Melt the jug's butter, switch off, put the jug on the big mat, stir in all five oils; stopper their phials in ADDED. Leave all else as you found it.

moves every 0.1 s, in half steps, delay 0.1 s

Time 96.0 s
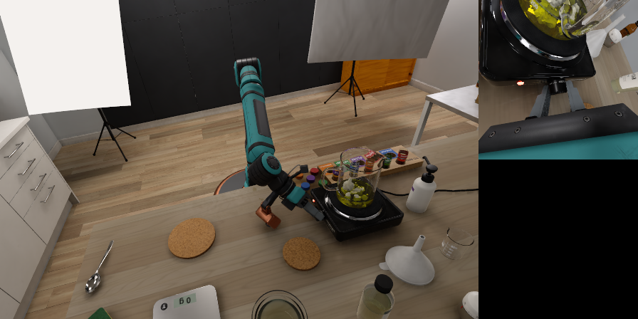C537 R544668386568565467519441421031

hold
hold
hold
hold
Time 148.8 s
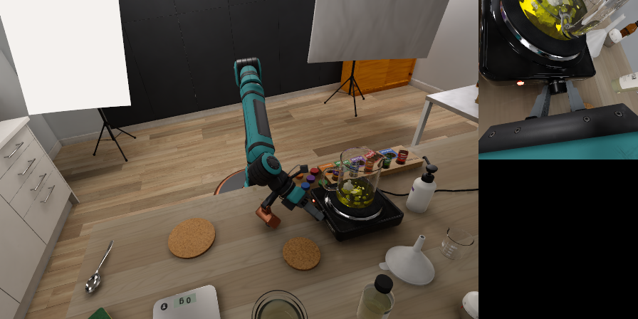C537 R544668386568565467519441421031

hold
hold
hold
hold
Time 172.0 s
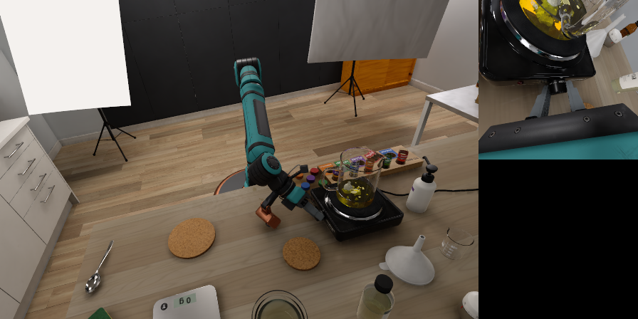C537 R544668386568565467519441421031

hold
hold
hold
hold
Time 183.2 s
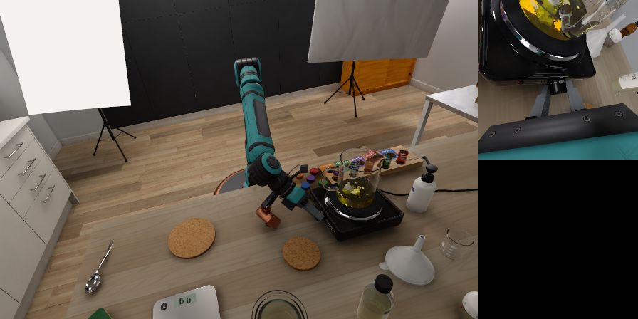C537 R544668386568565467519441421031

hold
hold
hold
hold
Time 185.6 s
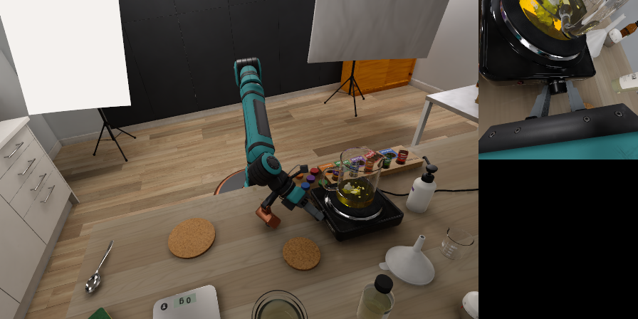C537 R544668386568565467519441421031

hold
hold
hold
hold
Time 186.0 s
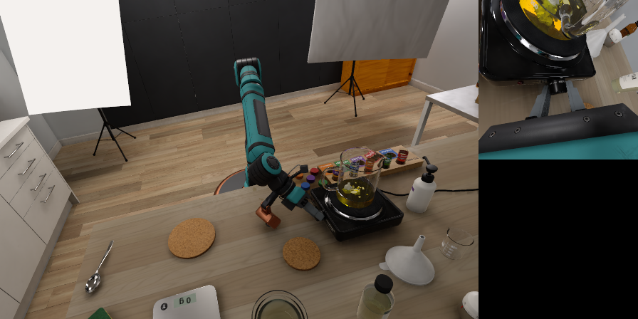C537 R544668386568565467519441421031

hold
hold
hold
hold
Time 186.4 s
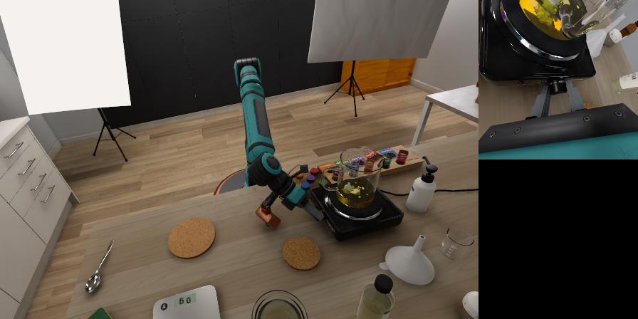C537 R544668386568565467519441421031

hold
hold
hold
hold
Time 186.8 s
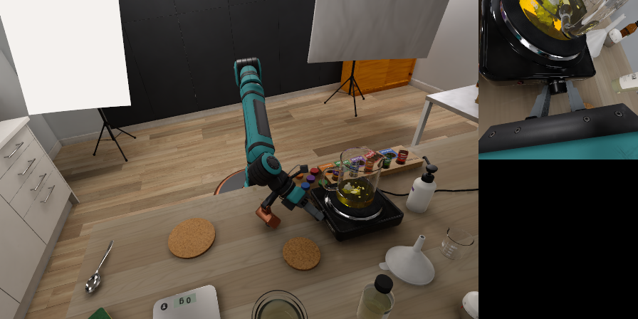C537 R544668386568565467519441421031

hold
hold
hold
hold
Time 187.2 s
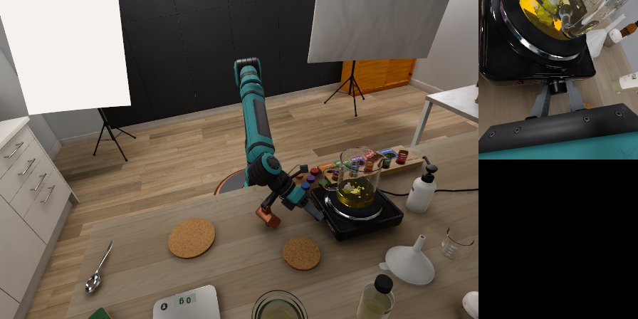C537 R544668386568565467519441421031

hold
hold
hold
hold
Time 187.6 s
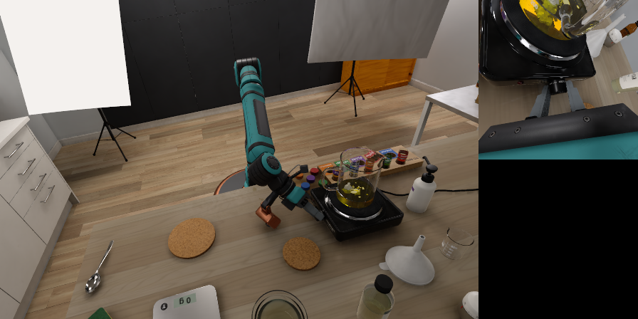C537 R544668386568565467519441421031

hold
hold
hold
hold
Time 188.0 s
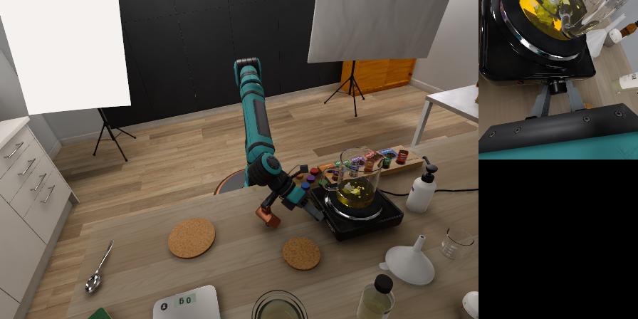C537 R544668386568565467519441421031

hold
hold
hold
hold
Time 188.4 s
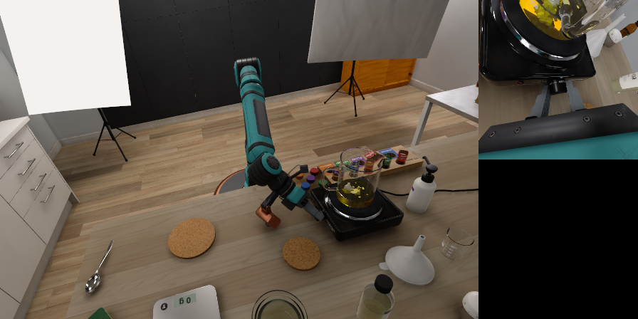C537 R544668386568565467519441421031

hold
hold
hold
hold
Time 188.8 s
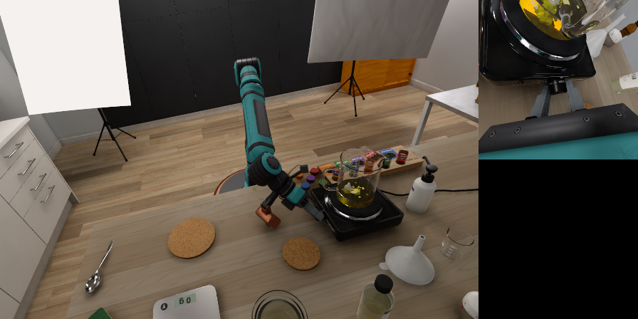C537 R544668386568565467519441421031

hold
hold
hold
hold
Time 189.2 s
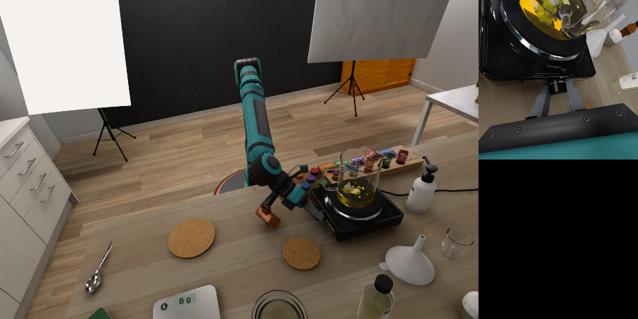C537 R544668386568565467519441421031

hold
hold
hold
hold
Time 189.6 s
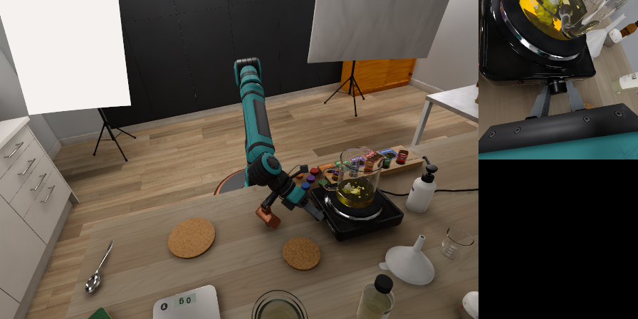C537 R544668386568565467519441421031

hold
hold
hold
hold
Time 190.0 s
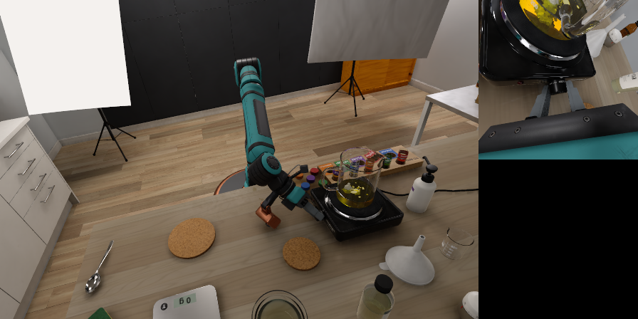C537 R544668386568565467519441421031

hold
hold
hold
hold
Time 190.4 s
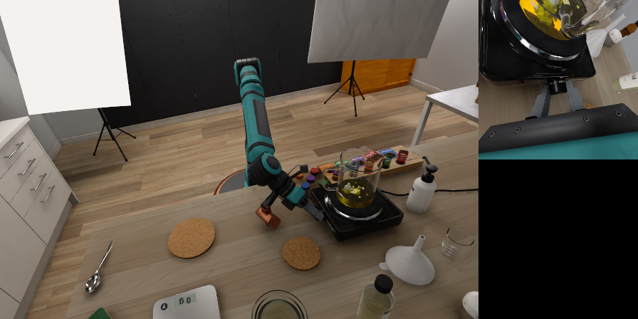C537 R544668386568565467519441421031

hold
hold
hold
hold
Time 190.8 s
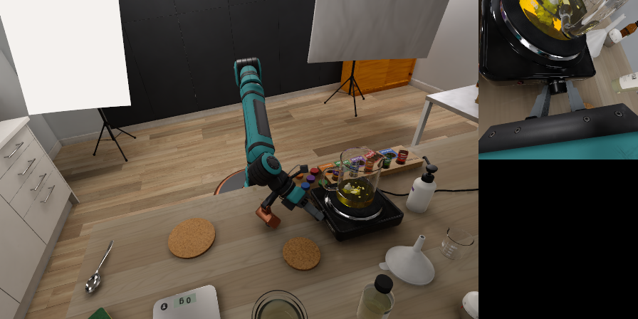C537 R544668386568565467519441421031

hold
hold
hold
hold
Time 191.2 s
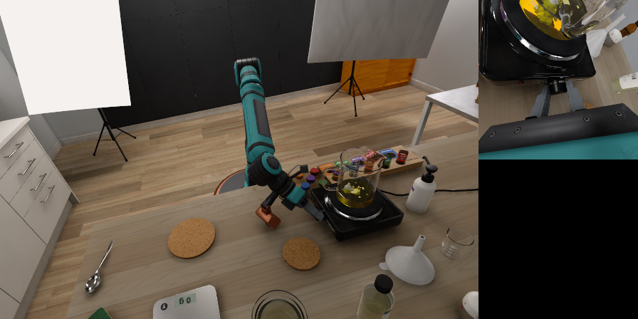C537 R544668386568565467519441421031

hold
hold
hold
hold
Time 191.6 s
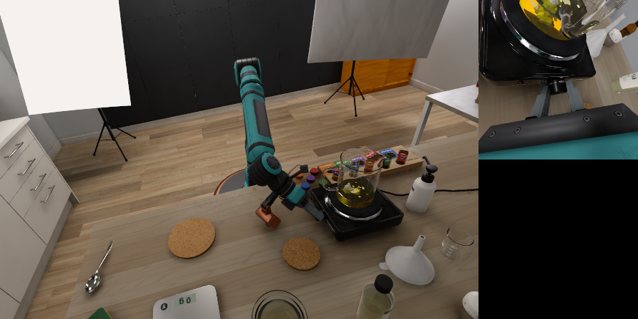C537 R544668386568565467519441421031

hold
hold
hold
hold
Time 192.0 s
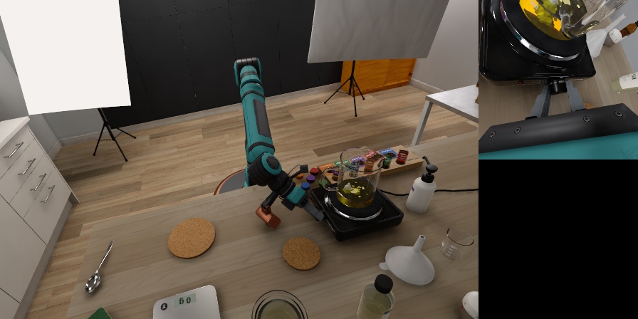C537 R544668386568565467519441421031

hold
hold
hold
hold
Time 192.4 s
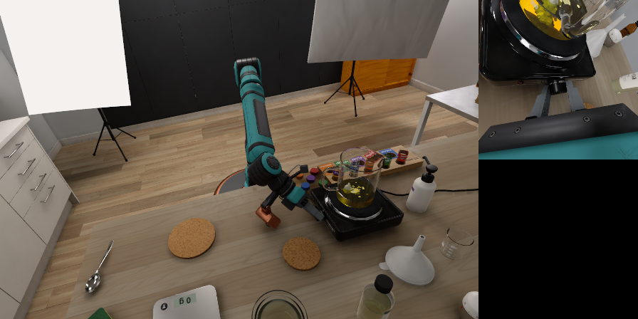C537 R544668386568565467519441421031

hold
hold
hold
hold
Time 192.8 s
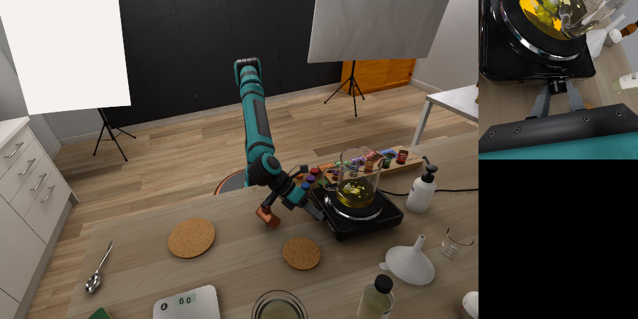C537 R544668386568565467519441421031

hold
hold
hold
hold
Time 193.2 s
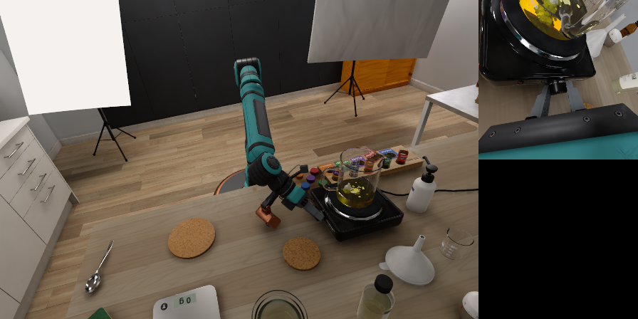C537 R544668386568565467519441421031

hold
hold
hold
hold
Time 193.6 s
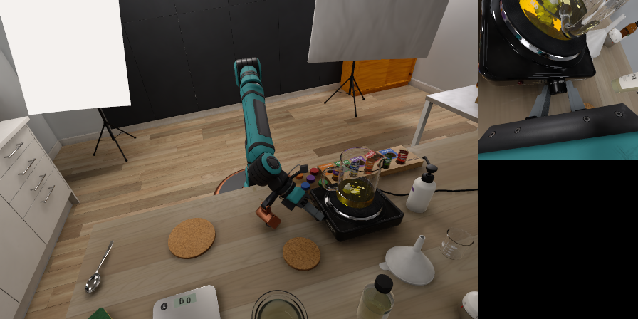C537 R544668386568565467519441421031

hold
hold
hold
hold
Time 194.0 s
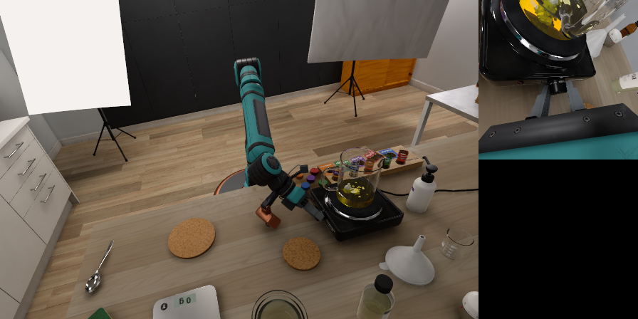C537 R544668386568565467519441421031

hold
hold
hold
hold
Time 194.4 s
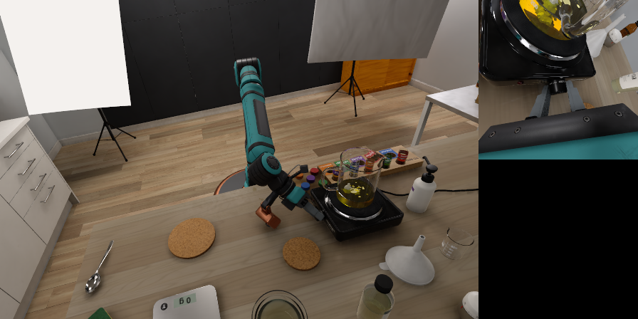C537 R544668386568565467519441421031

hold
hold
hold
hold
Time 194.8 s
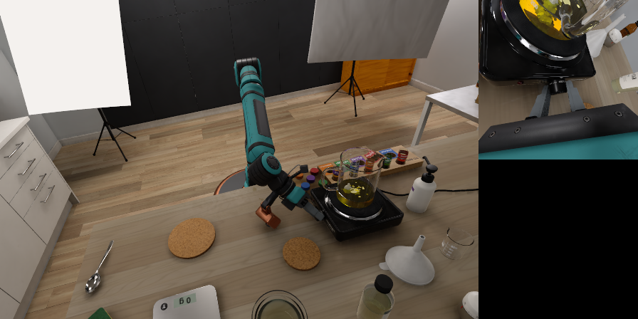C537 R544668386568565467519441421031

hold
hold
hold
hold
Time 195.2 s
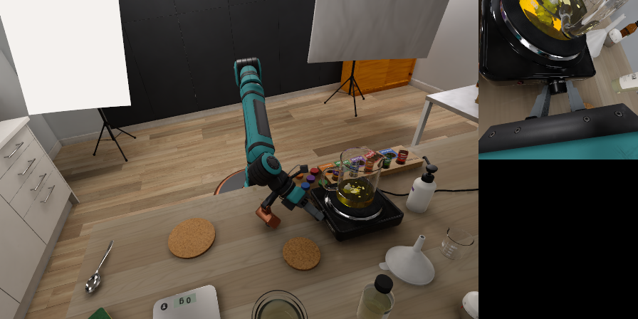C537 R544668386568565467519441421031

hold
hold
hold
hold
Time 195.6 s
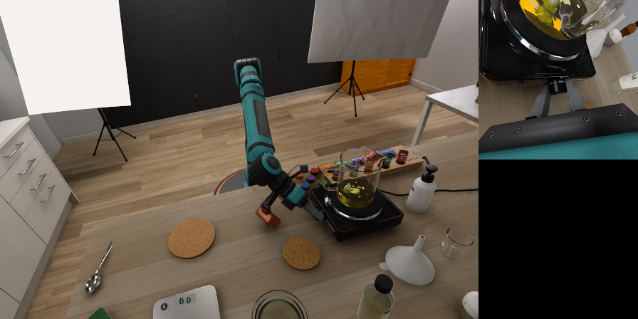C537 R544668386568565467519441421031

hold
hold
hold
hold
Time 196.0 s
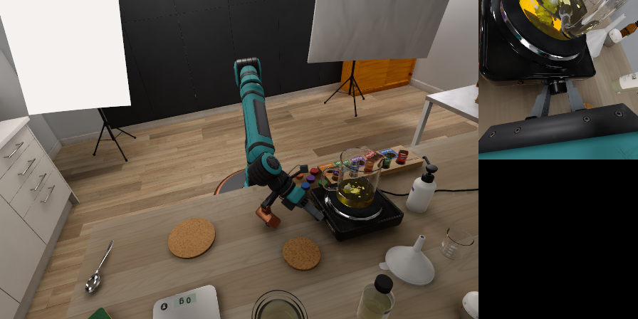C537 R544668386568565467519441421031

hold
hold
hold
hold
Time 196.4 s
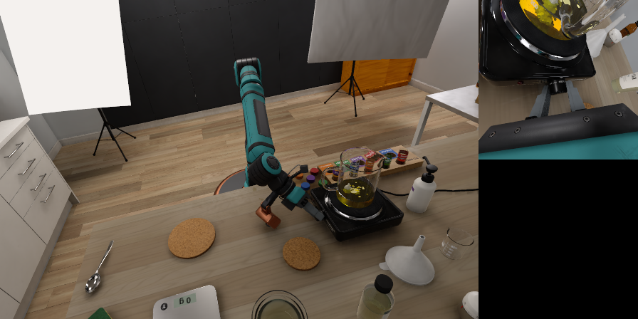C537 R544668386568565467519441421031

hold
hold
hold
hold
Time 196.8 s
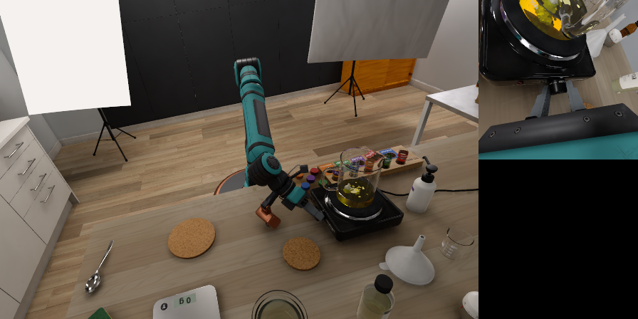C537 R544668386568565467519441421031

hold
hold
hold
hold
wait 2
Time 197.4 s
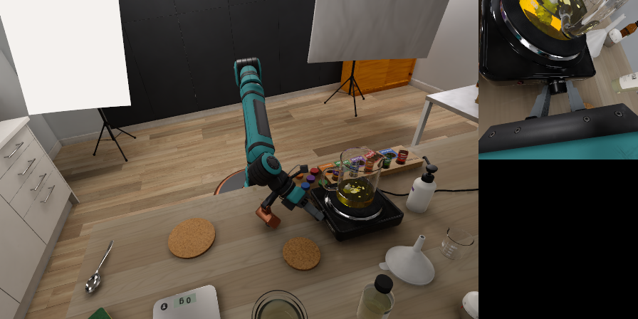C537 R544668386568565467519441421031

hold
hold
hold
hold
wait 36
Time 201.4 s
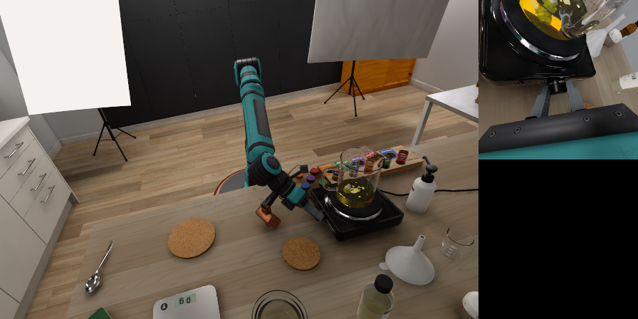C537 R544668386568565467519441421031

hold
hold
hold
hold
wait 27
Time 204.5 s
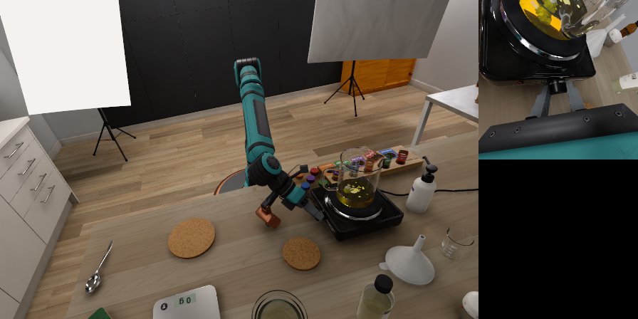C537 R544668386568565467519441421031

hold
hold
hold
hold
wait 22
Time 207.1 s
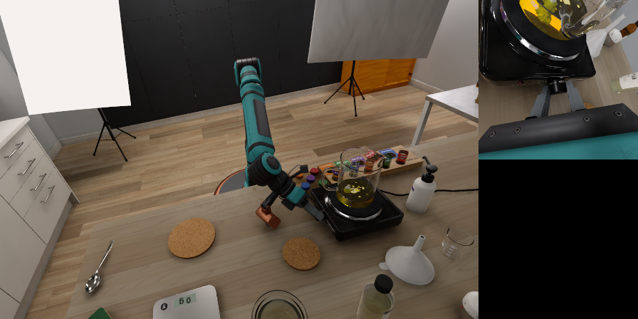C537 R544668386568565467519441421031

hold
hold
hold
hold
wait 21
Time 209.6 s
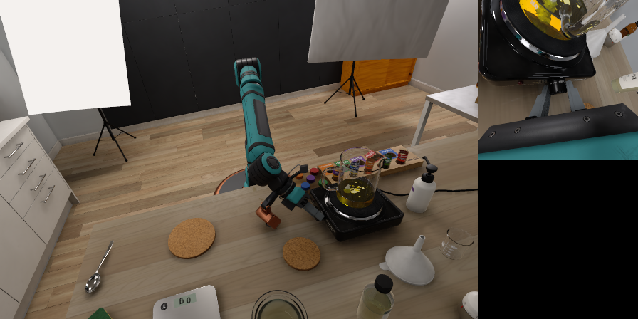C537 R544668386568565467519441421031

hold
hold
hold
hold
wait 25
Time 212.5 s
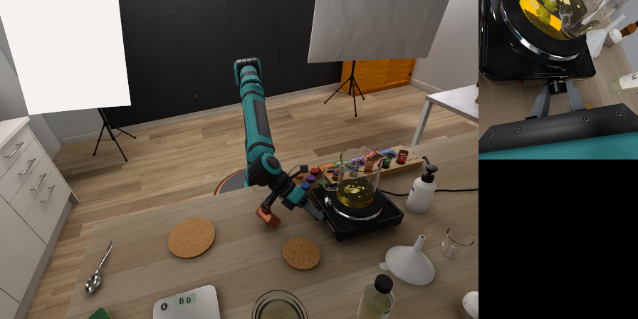C537 R544668386568565467519441421031

hold
hold
hold
hold
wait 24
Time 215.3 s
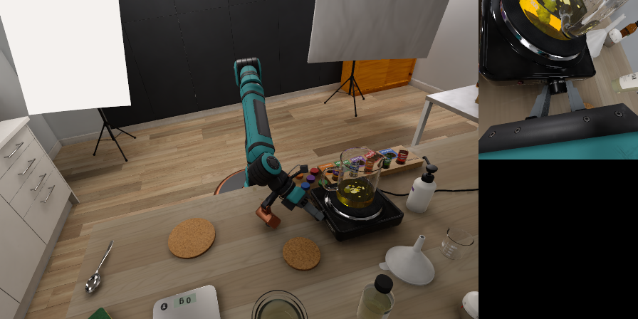C537 R544668386568565467519441421031

hold
hold
hold
hold
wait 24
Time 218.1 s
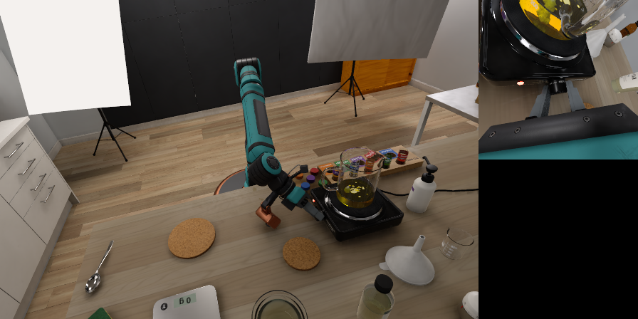C537 R544668386568565467519441421031

hold
hold
hold
hold
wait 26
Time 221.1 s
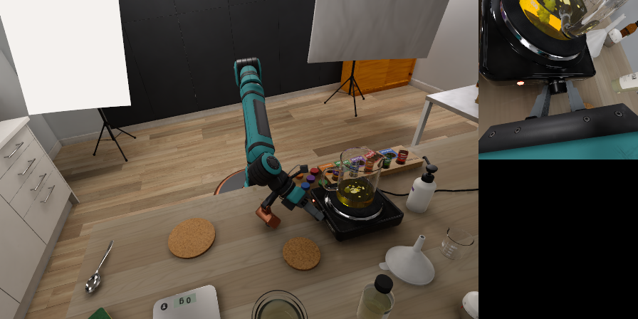C537 R544668386568565467519441421031

hold
hold
hold
hold
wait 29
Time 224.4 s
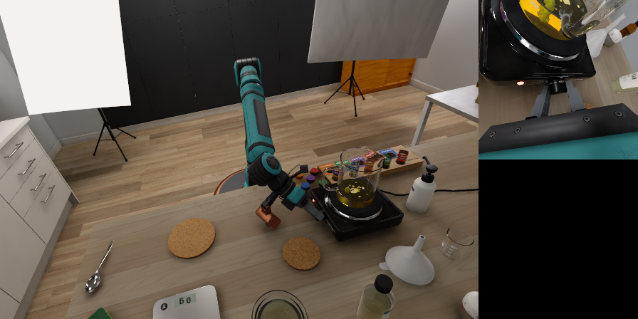C537 R544668386568565467519441421031

hold
hold
hold
hold
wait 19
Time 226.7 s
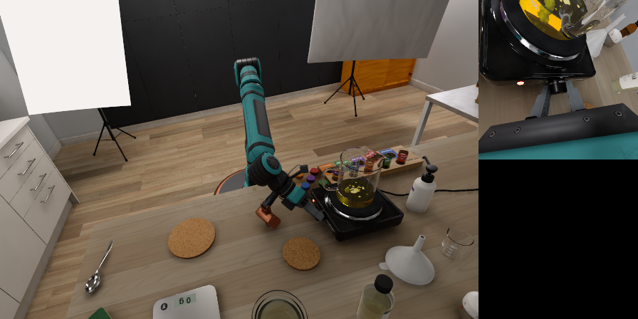C537 R544668386568565467519441421031

hold
hold
hold
hold
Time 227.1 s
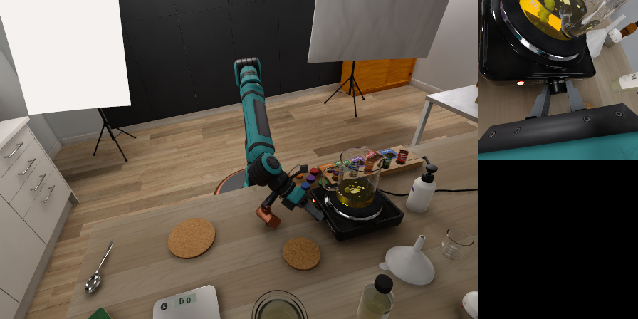C537 R544668386568565467519441421031

hold
hold
hold
hold
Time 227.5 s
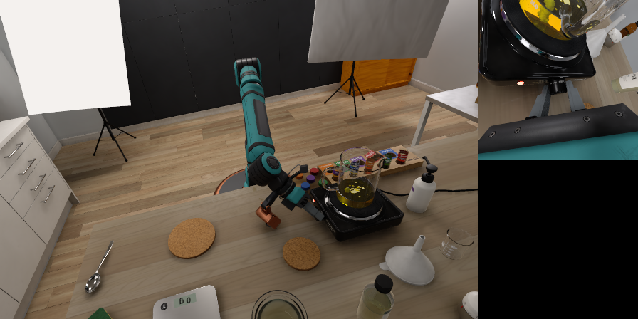C537 R544668386568565467519441421031

hold
hold
hold
hold
